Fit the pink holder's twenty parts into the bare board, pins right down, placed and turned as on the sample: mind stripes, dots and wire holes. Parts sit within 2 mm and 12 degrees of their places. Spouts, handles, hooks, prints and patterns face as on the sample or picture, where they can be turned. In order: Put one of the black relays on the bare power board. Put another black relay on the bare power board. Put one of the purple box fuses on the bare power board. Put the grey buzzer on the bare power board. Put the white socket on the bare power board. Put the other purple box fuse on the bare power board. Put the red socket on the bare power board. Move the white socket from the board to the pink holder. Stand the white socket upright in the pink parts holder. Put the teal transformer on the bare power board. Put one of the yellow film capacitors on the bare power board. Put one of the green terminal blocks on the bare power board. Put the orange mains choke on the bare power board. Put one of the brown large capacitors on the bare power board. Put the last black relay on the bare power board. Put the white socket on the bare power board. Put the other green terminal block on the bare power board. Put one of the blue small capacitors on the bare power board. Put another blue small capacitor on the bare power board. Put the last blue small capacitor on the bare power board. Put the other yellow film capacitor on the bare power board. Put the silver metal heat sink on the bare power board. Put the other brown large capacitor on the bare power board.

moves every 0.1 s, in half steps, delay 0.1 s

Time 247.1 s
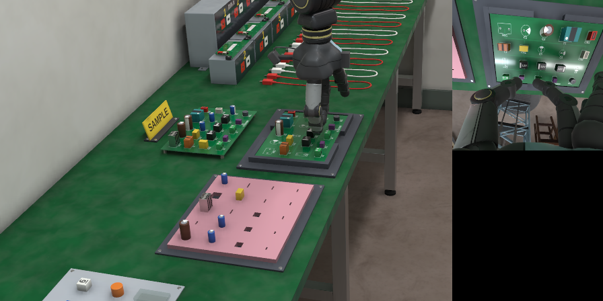C527 R531668604499600501529500596020t500477676i530624657m500520679r470625657e571498561

R436494414501482497500
R435498410502482499500
R435500410502482499500
R435500410500484500500
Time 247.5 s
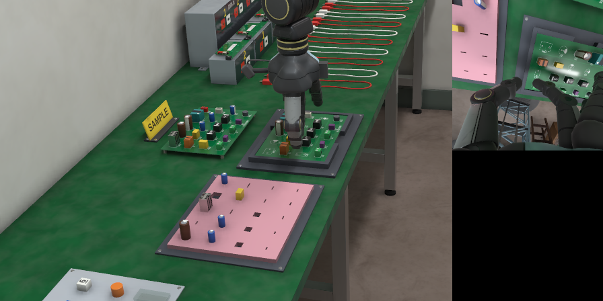C527 R519667587500600502519498598020t500477676i530624657m500520679r470625657e569499551

R435500410500484500500
R435500410501482502500
R435500412503482501500
R435500412503482501500
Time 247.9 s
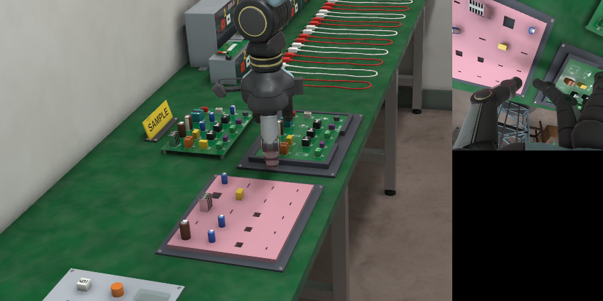C527 R504667566500600504505496600020t500477676i530624657m500520679r470625657e565503536

R435500410501482502500
R437500409500484500500
R438502413500484500500
R439502417501484502500
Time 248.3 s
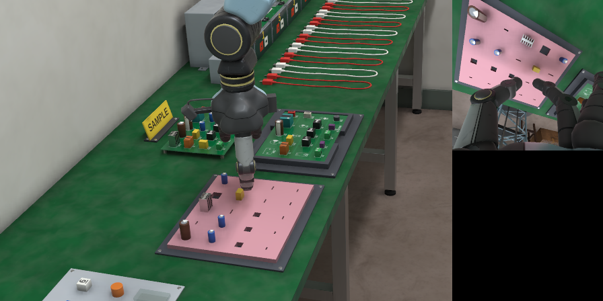C527 R490667547500600505492495600020t500477676i530624657m500520679r470625657e561508526

R447506429501486502500
R461512445501490502500
R476518466500492500500
R489518485
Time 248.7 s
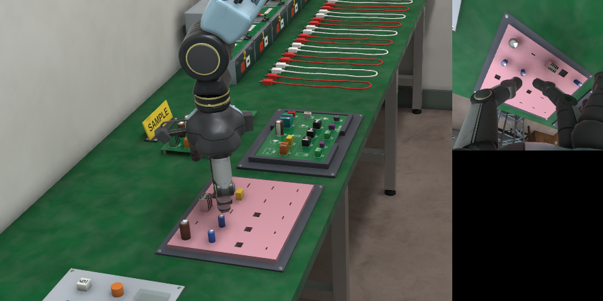C527 R482669536499600505485495599020t500477676i530624657m500520679r470625657e558512520

R495516497
R498510501
R500504500
R502502499
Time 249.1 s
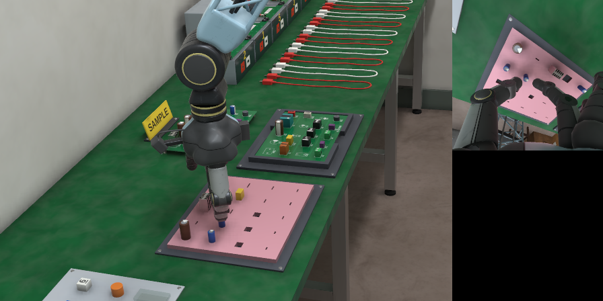C527 R481672534499600505483495598020t500477676i530624657m500520679r470625657e556514519

hold
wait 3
R500502500t500502500m500499500
R502506499
R501512497
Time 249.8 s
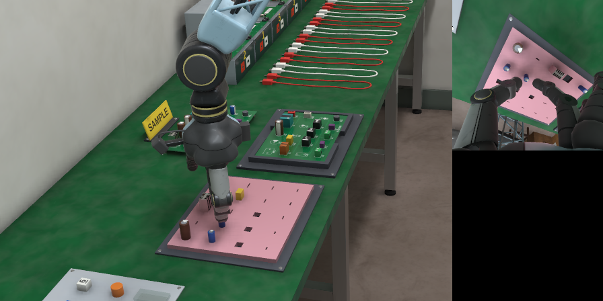C527 R481672534499600505483495598020t500477676i530624657m500520679r470625657e556515519

R501516497
R500520500
R500520500
R500514500
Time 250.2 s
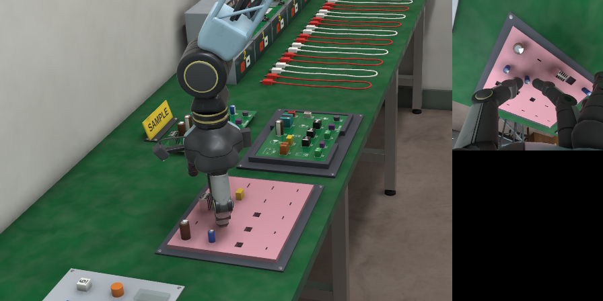C527 R481676534499600505483495598017t500479676i530624657m500520678r470625657e553517519

R500508500
hold
hold
hold
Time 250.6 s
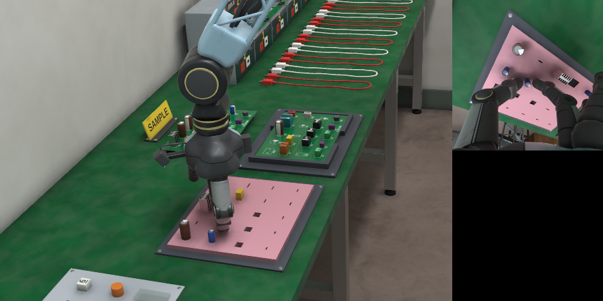C527 R481678534499600505483495598017t500479676i530624657m500520678r470625657e553518519

Rt500504500m500495500
Rt500505500m500494500
Rt500505500m500494500
Rt500505500m500494500
Rt500502499i500499501m500495498r500499501
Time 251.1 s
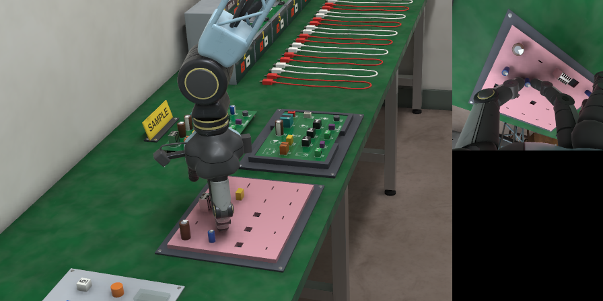C527 R481678534499600505484495598009t500483676i530624657m500515679r470625657e553518519

Rt500502498i500495505m500494497r500494505
Ri500493506r500493506
Ri500493506m500496498r500492506
Rt500503499r500492506
Ri500495503r500493505
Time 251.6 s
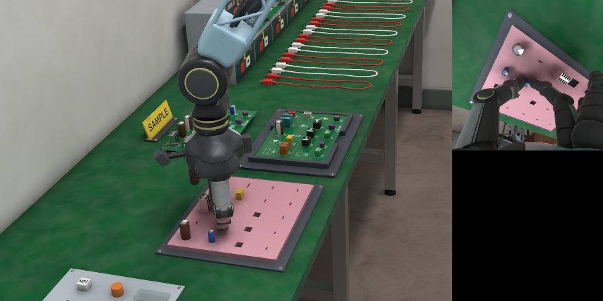C527 R481678534499600505483495598009t500482675i530618663m500514678r470617663e553518519

hold
R501498502i500496502
R501494502i500497502
R500484500
